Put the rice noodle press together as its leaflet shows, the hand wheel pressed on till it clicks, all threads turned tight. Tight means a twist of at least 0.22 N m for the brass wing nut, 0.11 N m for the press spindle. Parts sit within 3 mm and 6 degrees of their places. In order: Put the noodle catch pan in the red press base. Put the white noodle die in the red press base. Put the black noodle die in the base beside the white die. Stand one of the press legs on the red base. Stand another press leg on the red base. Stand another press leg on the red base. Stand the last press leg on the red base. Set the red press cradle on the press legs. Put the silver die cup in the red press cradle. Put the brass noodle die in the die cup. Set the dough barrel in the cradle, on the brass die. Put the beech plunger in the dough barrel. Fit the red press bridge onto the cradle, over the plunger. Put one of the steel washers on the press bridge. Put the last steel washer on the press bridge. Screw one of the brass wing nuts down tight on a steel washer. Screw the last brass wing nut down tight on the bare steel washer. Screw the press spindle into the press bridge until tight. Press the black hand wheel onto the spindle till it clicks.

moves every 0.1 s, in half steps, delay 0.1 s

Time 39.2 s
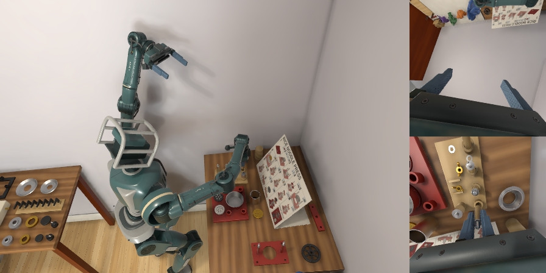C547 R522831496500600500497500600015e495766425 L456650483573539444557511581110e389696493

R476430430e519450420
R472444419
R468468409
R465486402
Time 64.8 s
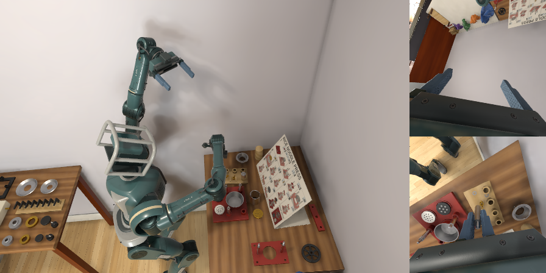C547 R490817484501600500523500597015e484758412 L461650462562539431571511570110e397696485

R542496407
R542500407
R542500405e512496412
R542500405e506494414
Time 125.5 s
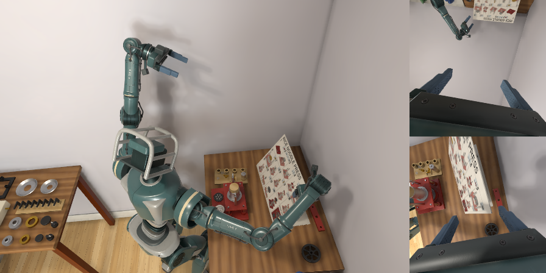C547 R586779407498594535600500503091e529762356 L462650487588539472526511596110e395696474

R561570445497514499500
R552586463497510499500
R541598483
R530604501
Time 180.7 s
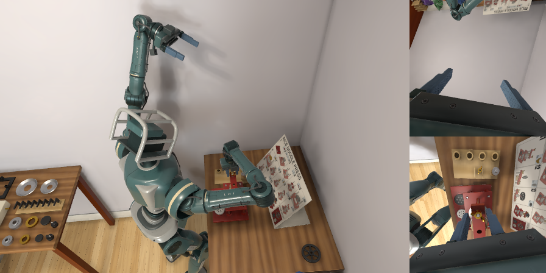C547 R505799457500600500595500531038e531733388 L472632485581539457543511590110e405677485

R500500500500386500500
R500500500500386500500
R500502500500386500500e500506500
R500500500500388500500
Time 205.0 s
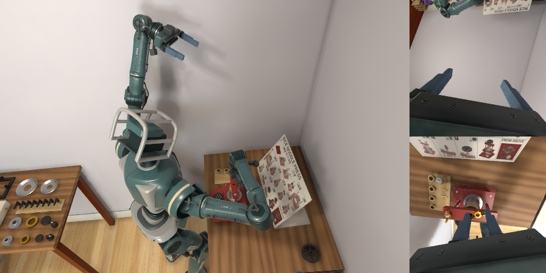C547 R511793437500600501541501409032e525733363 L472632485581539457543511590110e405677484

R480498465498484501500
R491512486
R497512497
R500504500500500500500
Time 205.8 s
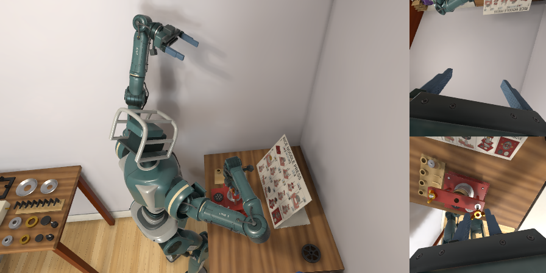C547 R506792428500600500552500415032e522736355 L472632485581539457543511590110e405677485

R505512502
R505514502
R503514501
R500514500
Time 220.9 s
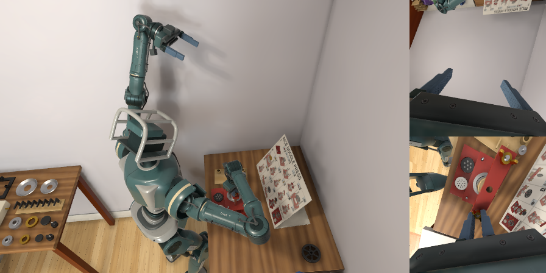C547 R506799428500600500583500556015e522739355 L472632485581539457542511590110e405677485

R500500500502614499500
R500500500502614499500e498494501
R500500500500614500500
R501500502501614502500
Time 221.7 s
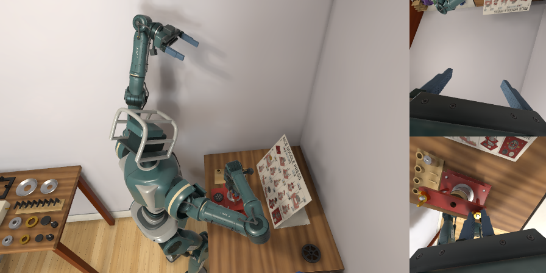C547 R506800428500600500557500418015e522739355 L472632485581539457543511590110e405677485

R500500500501614502500
R500500500500614500500e501494502
R500500500500614500500
R500500500500614500500
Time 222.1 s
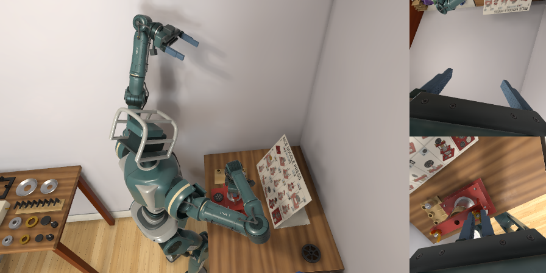C547 R506800428500600500468500405015e522738355 L472632486581539457543511590110e405677484

R500500500502614499500
R500500500502588499500e497496499
R500500500500544500500
R500500500500512500500
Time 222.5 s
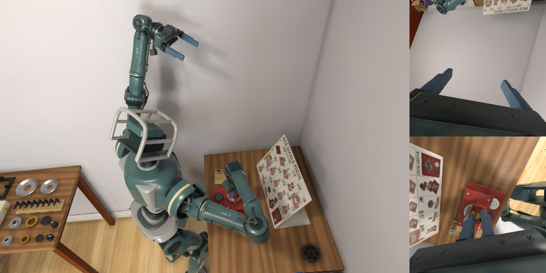C547 R506800428500600500414500448015e522738355 L472632485581539457542511590110e405677484

R500500500500502500500
hold
hold
R500500500500500500523
hold
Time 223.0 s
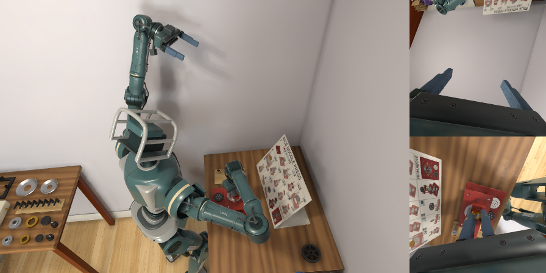C547 R506800428500600500413500450015e522738355 L472632485581539457543511590110e405677485

hold
hold
hold
hold
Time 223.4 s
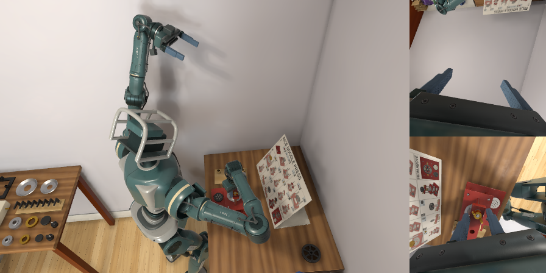C547 R506800428500600500413500450038e522738355 L472632485581539457543511590110e405677485

R500500500500474500500
R500500500500430500500
R500500500500400500500
R500500500500388500500e499498503
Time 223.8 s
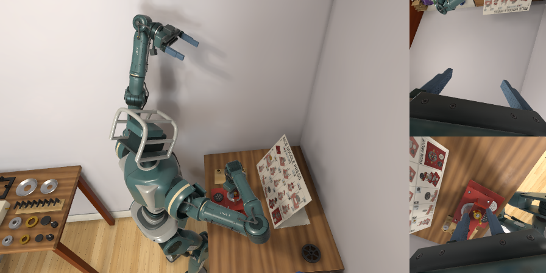C547 R506800428500600500434500425038e522738355 L472632485581539457543511590110e405677485

R500500500499386498500
R501500502499386498500
R500500500498386501500
R500500500498386501500e501498502
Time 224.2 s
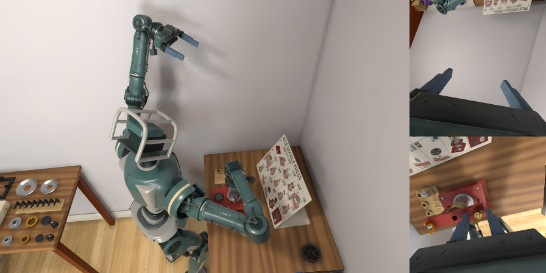C547 R506800429500600500511500401038e522738355 L472632485581539457543511590110e405677485

R500500500500388500500
R500500500502388499500
R500500500500386500500
R500500500499386498500e500498500
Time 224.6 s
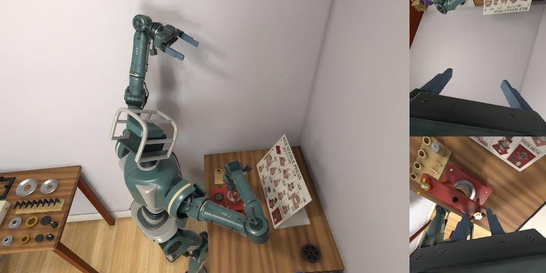C547 R506800428500600500574500432038e522739355 L472632485581539457543511590110e405677485

R500500500499386498500
R500500500500386500500
R500500500498386501500
R500500500498388501500e501498502
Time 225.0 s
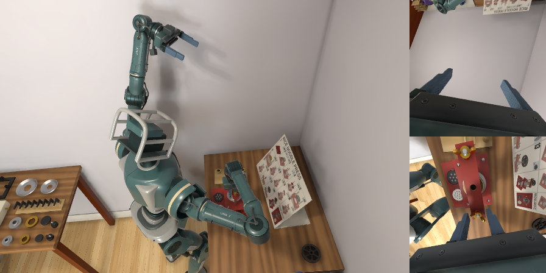C547 R506800428500600500598500520038e522739355 L472632485581539457543511590110e405678485

R500500500500388500500
R500500500500386500500
R500500500499386498500e501500502 L500500500
R500500500499386498500
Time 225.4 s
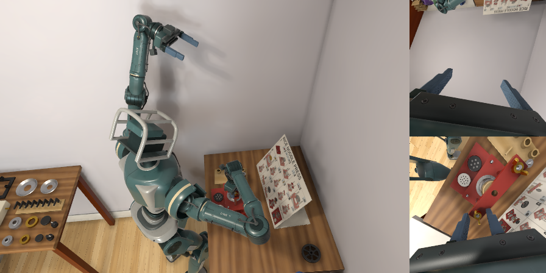C547 R506800429500600500560500580038e523740355 L472632485581539457543511590110e404678486

R500500500500386500500
R500500500498386501500e501500502
R500500500498386501500
R500500500500386500500
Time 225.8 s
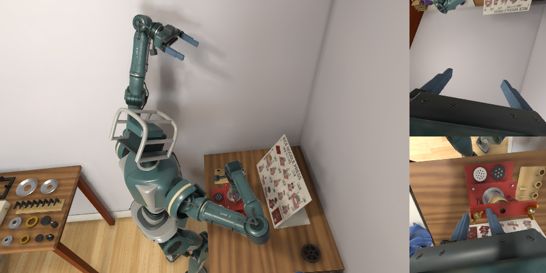C547 R506800428500600500482500598038e523740355 L472632485581539457543511590110e405678485

R500500500500386500500e499500498
R500500500499388498500
R500500500499388498500
R500500500497386499500
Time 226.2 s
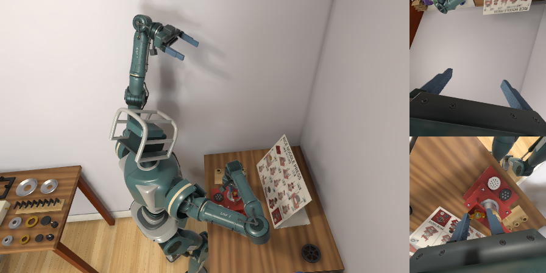C547 R506800429500600500410500544038e523740355 L472632485581539457543511590110e405677485

R502500499500410500500e498498501
R500500500500456500500
R500500500500488500500
hold
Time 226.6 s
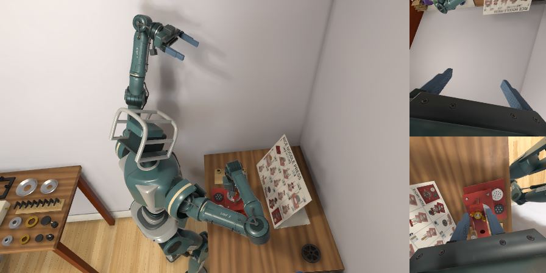C547 R506800428500600500400500494038e523740355 L472632485581539457543511590110e405678485

R500500500500500500462
hold
hold
hold
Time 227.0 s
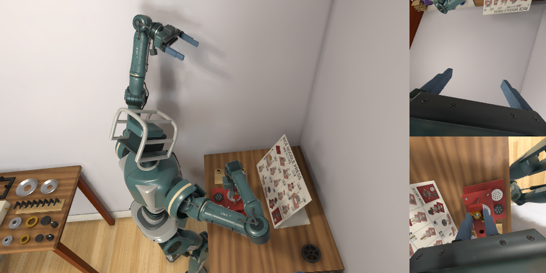C547 R506800429500600500400500494020e523740355 L472632485581539457543511590110e405678485

hold
hold
R500500500500526500500
R500500500500570500500
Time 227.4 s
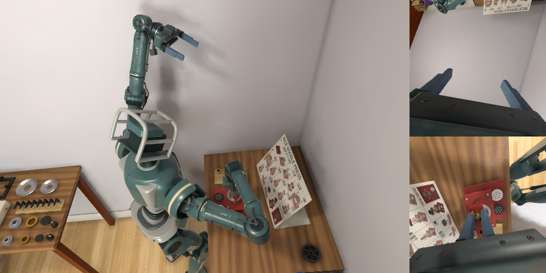C547 R506800428500600500400500496015e523740355 L472632485581539457543511590110e405678485

R500500500500602500500
R500500500500612500500
R500500500502614499500e499494496
R500500500502614499500
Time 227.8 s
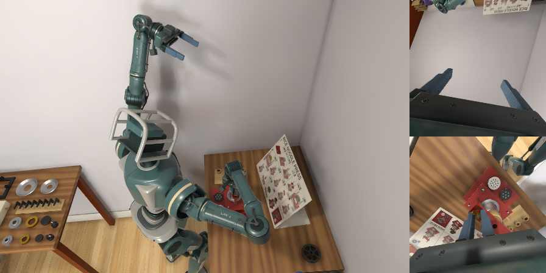C547 R506800428500600500422500563015e523741355 L472632485581539457542511590110e405678485

R500500500501614502500
R500500500501614502500
R500500500502614499500e498496501
R500500500502614499500
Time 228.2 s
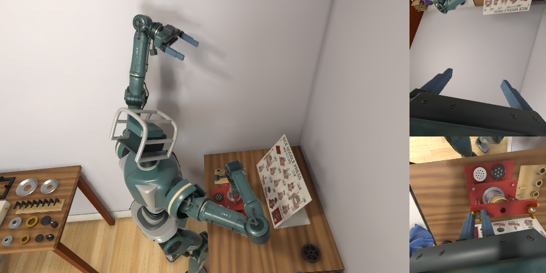C547 R506800428500600500494500600015e523740355 L472632485581539457542511590110e405677484

R500500500502614499500
R500500500503614501500
R500500500503614501500e497494499
R501500502500614500500 Le501500497
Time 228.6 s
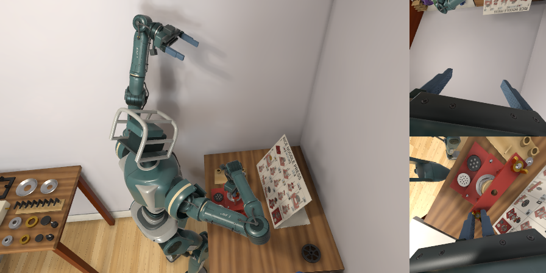C547 R506800428500600500562500578015e523740355 L472632485581539457543511590110e405678485

R501500502500614500500
R500500500500614500500
R500500500502614499500
R501500502502614499500e499496498
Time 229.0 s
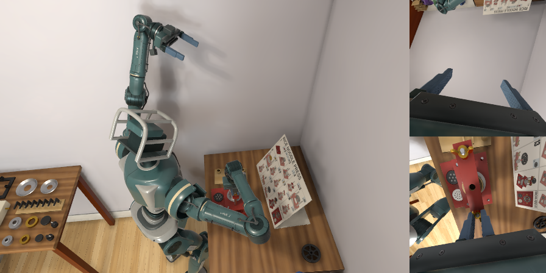C547 R506800428500600500600500496015e523739355 L472632485581539457542511590110e405678485

R501500502502614499500
R501500502501614502500
R501500502503614501500e499498496
R500500500502614499500
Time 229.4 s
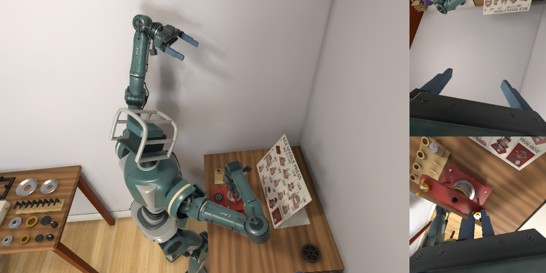C547 R506800428500600500565500424015e523739355 L472632485581539457543511590110e405678485

R500500500502612499500
R501500502500614500500e502498499
R501500502500614500500
R500500500500614500500e500494500
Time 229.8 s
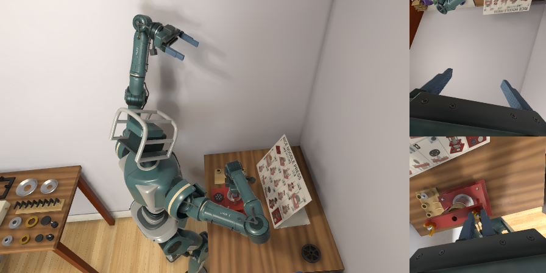C547 R506800428500600500487500401015e522739355 L472632485581539457542511590110e405677485

R500500500503614501500
R500500500502614499500
R500500500500588500500
R500500500500544500500
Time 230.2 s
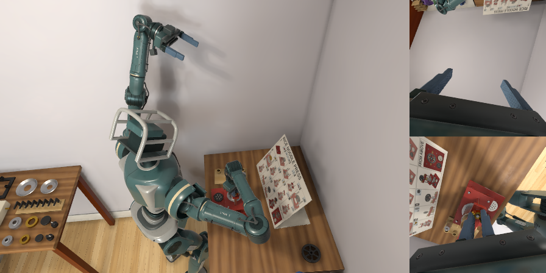C547 R506800428500600500419500441015e522738355 L472632485581539457543511590110e405678485

hold
R500500500500502500500
hold
hold
R500500500500500500523
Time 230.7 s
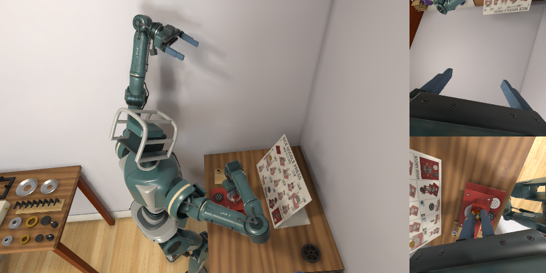C547 R506800428500600500413500451015e522738355 L472632485581539457543511590110e405678485

hold
hold
hold
hold
